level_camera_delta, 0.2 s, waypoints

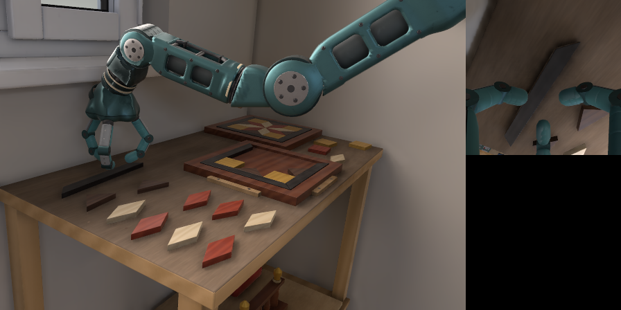R -210 279 753, 0 100 0, 88 -1 -47, 43, tips 0 -30 137, 26 15 137, -26 15 136. Base. Camera 308, 3 30 95, 100 -8 0

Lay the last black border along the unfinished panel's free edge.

R489504503500500501501t500500500i500501500m500501500 B500500500
